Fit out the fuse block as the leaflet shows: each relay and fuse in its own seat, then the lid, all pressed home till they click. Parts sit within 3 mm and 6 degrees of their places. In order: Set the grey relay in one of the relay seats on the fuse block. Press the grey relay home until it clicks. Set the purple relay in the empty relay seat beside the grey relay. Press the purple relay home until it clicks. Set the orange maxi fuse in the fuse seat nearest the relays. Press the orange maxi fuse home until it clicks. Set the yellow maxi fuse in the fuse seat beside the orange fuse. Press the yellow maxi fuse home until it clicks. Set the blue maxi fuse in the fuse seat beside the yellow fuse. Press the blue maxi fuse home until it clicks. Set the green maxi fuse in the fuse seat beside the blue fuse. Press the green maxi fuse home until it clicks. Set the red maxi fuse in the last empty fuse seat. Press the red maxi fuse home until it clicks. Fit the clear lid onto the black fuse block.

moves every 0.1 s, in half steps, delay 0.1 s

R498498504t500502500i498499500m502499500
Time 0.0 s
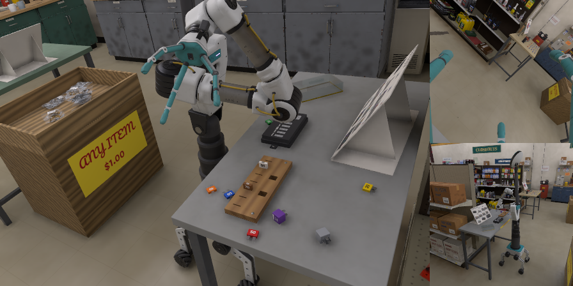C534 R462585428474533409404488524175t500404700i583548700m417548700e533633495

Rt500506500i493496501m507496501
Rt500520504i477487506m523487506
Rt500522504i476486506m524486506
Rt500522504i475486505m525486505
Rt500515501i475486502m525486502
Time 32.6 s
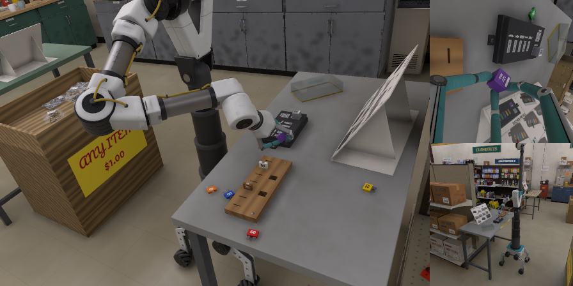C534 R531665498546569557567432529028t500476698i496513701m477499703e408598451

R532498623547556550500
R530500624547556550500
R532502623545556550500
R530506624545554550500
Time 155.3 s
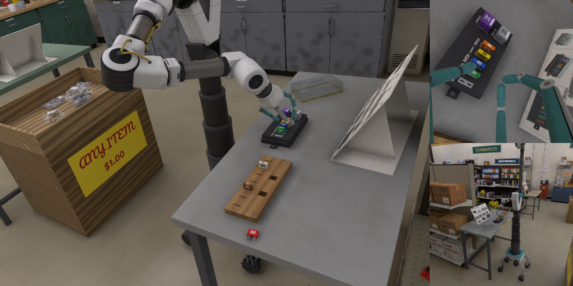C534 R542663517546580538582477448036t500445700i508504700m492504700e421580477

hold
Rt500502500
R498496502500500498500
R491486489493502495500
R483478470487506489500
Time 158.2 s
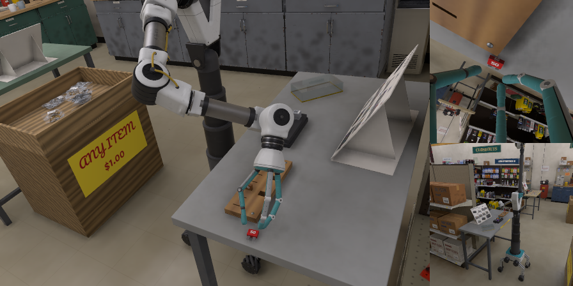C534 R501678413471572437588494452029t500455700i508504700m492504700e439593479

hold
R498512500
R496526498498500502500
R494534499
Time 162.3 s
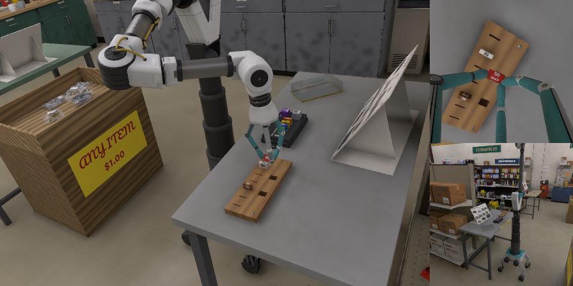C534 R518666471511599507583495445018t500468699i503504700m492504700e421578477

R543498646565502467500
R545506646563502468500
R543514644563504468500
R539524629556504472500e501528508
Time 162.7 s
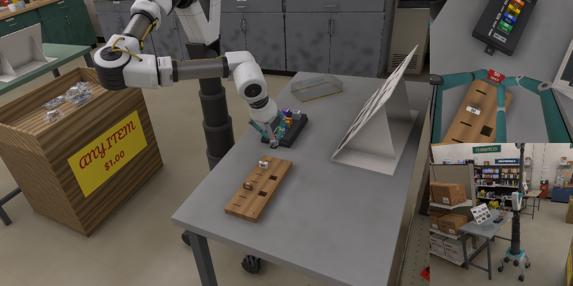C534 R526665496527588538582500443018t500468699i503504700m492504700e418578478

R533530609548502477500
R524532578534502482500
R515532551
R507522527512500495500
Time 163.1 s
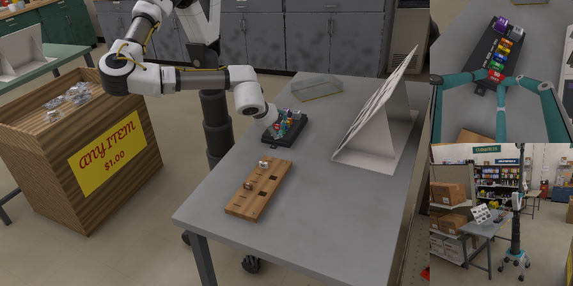C534 R531668512536574557582504443018t500468699i503504700m492504700e419583479

R501512514506500497500
hold
hold
hold
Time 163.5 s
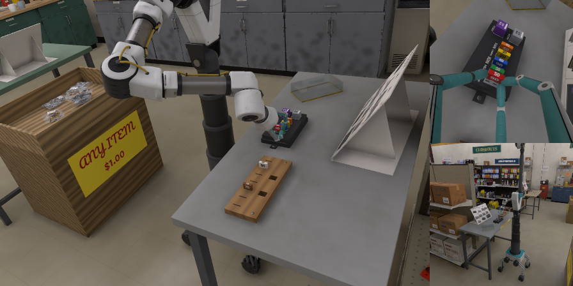C534 R532671515539570560582505442018t500468699i503504700m492504700e419586480

hold
R500502502496500500500
R500508500496500502500
R500510502496500502500
R500510502
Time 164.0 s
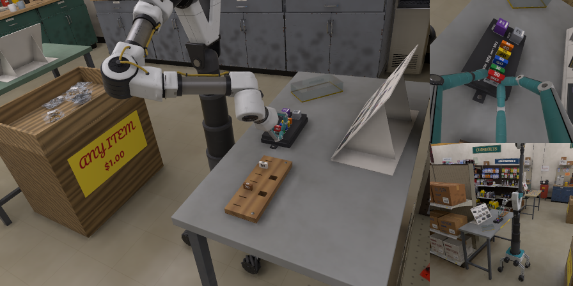C534 R532672515538570560582504442018t500468699i503504700m492504700e419586480

R502508504
R503508506
R501508506
R500508504
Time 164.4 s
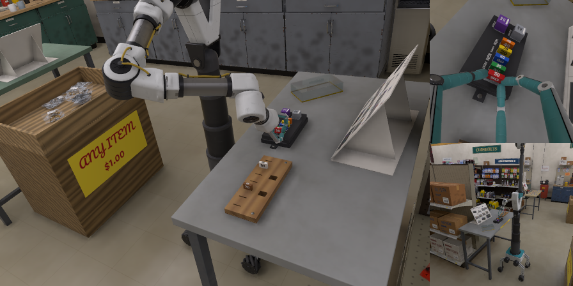C534 R532674515538571559582505442018t500468699i503504700m492504700e420587480

R500508502
R502508500
hold
hold
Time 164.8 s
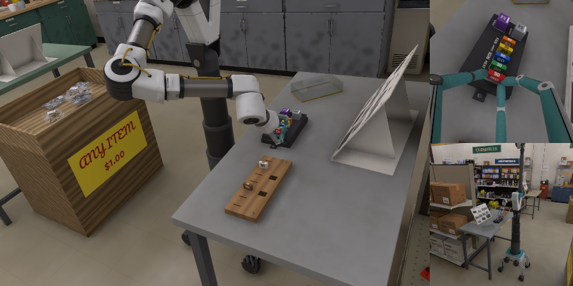C534 R533675515538571559582505442018t500468699i503504700m492504700e421588480

hold
Rt500485500i503502500
Rt500481500i505503500
Rt500480500i506504500
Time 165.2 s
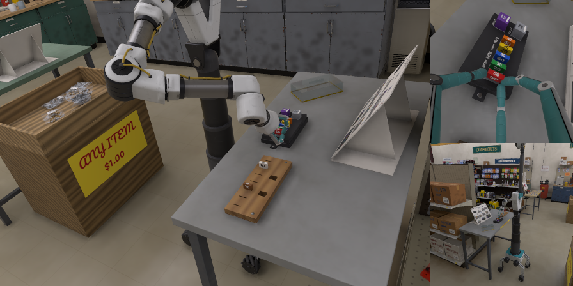C534 R533675514538571559582505442022t500463699i504504699m492504700e421588480

Rt500489499
Rt500502500i500499501
Rt500507500i498498500
Ri498497500
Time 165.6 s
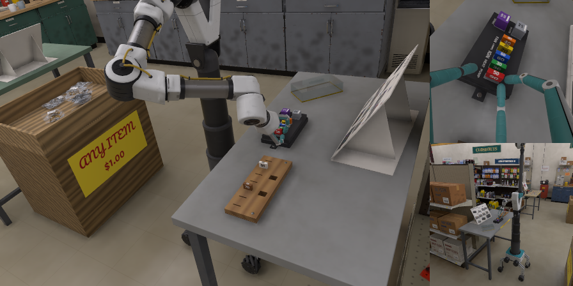C534 R533676515538571559582505442036t500447699i509507700m492504700e421588480

Rt500504500
hold
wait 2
R502478502
R504458502496500498500
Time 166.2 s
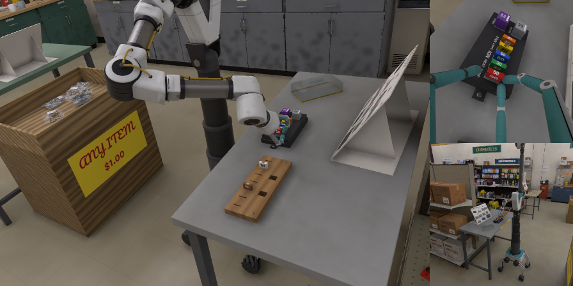C534 R533676515538571559582505442029t500455699i507505700m492504700e421588480

R516444498475498490500
R528444499456496480500
R532456503447494475500
R529472505455494476500
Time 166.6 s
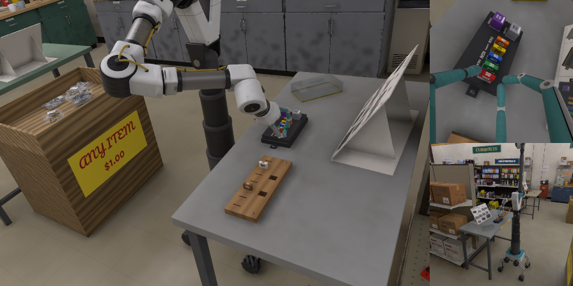C534 R536669513541576550582493444029t500455699i507504700m492504700e419585480

R519488506470496483500
R510502503
R504510504
R502514504
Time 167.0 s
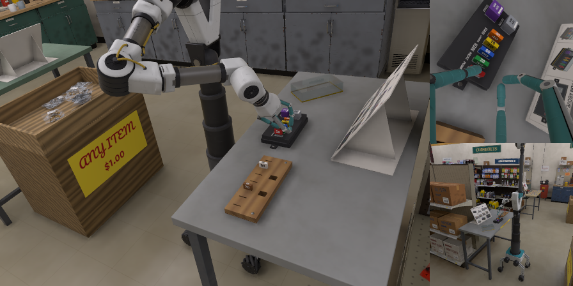C534 R539667512547580538582477448029t500455699i507504700m492504700e417584480

R500520504
R498524504t500498501
R498526502t500497502
R498528500t500495503
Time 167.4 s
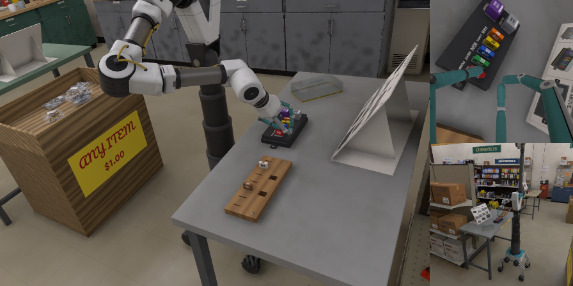C534 R539669513547580538582476448027t500458699i507504700m492504700e418585480

R498526500t500491503
R498522502t500486502
R498508504t500483501
R498490504t500482500
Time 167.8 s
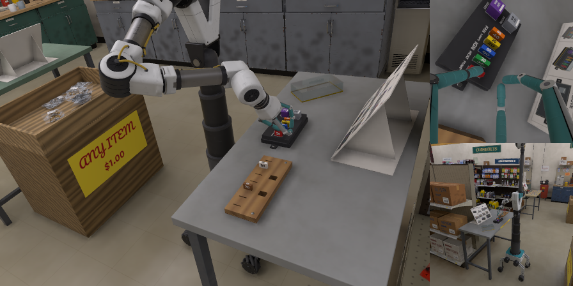C534 R539670512547580539582477448027t500458700i507504700m492504700e418586480

R499466506t500481499
R497448506t500484498
R499448506t500502499
Rt500513500
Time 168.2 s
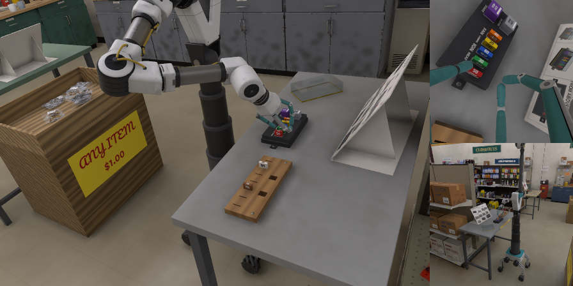C534 R539667512547580538582477448039t500439699i507504700m492504700e417584480

Rt500515501
hold
Rt500505500
hold
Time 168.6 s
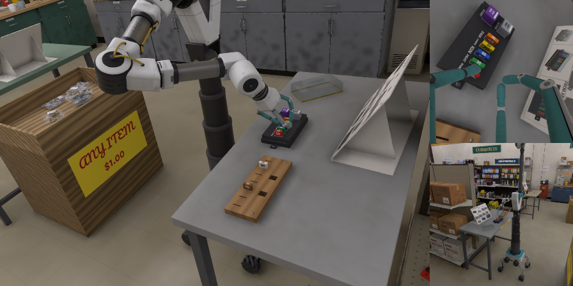C534 R539662513547580538582476448029t500454700i507504700m492504700e416582480

R501496506
R508488519500504502500
R518478538501508506500
R535474569501514512500
R550476596500520516500
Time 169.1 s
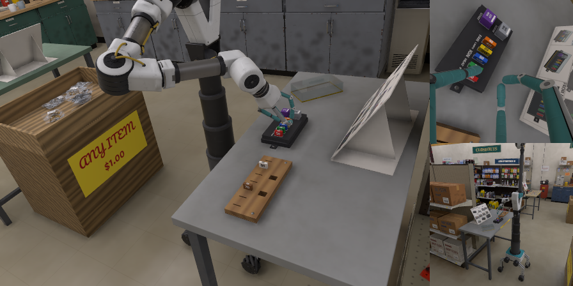C534 R540661514547580537581477447028t500455699i507504700m492504700e417583480

R560482619500524520500e591578507
R567484630500528522500
R570488638498530522500
R572492640498532522500
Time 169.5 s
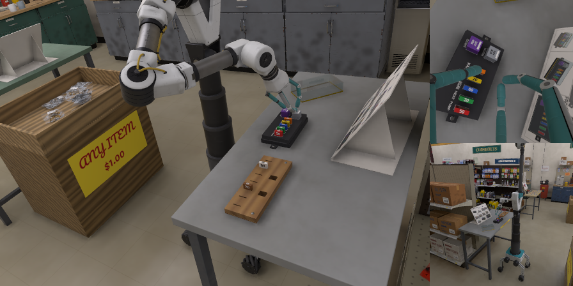C534 R549659532542585532576486436028t500455699i507504700m492504700e430594481

R572496641498532520500
R572498641498532520500
R572500640498532520500
R572500640496532519500e662562588
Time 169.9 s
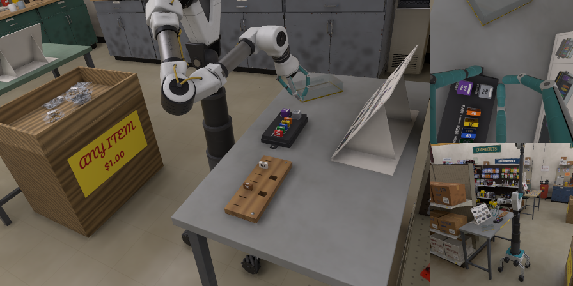C534 R559659550537589526567493426028t500455699i507504700m492504700e454610488

R570502640496532519500e659550599
R570504642496534519500e654540609
R570506642496534517500e645532620
R570508642496534517500e637522627
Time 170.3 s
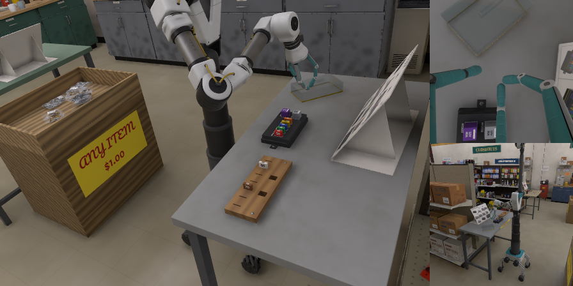C534 R570660571531593518554499416028t500455699i507504700m492504700e480619503

R570510640494532517500
R568512636493532515500
R561514625493530513500
R551516609495526511500
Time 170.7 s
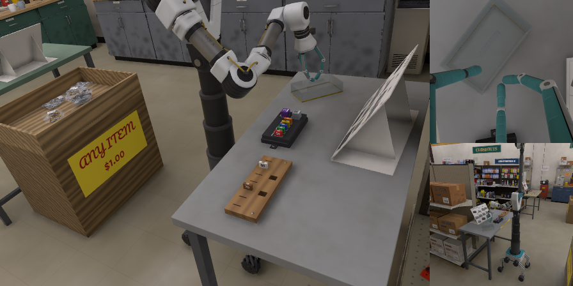C534 R582662594524597510536501407028t500455699i507504700m492504700e501622524

R538516583497520506500
R526516558498514504500e534492557
R513510533498508502500e519494530
hold
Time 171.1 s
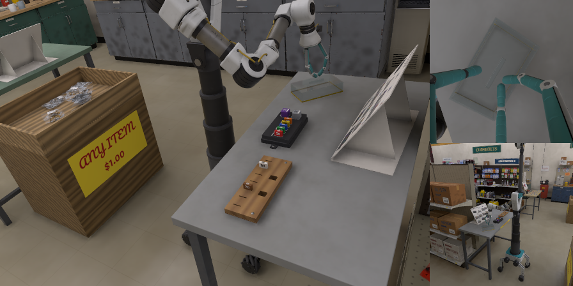C534 R588665606520598505526500403028t500455699i507504700m492504700e511622540

hold
R500500504
hold
hold
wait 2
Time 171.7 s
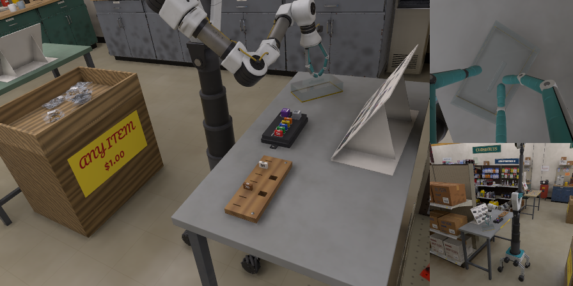C534 R588666607520598505525500403028t500455699i507504700m492504700e512621542

hold
R500500500
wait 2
R500516498
R500534496500502500500
R498542496
R498540500
